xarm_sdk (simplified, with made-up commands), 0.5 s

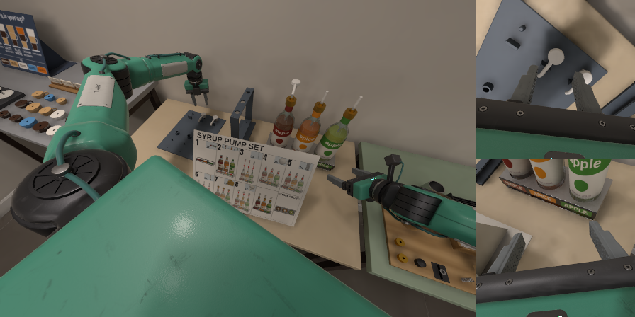R 567 -84 171, 49 61 -63, 78 -63 0, 90. L 630 650 115, 1 -1 -100, 65 -76 1, 48. Base. Head 35 54. Camera 115 43 687, 47 33 -82, 57 -82 0
right.set_servo_cartesian([567.4, -84.2, 170.9, -179.6, -51.0, 50.8])
right.set_gripper_position(693)
left.set_servo_cartesian([630.4, 650.3, 115.2, 179.2, 0.1, 40.8])
left.set_gripper_position(373)
base.move(0.0, 0.0, 0.0)
head.move(35.1, 54.4)

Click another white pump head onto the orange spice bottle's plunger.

right.set_servo_cartesian([567.2, -84.3, 171.2, -179.6, -51.1, 50.8])
left.set_servo_cartesian([629.9, 651.0, 86.8, 179.1, -0.1, 40.8])
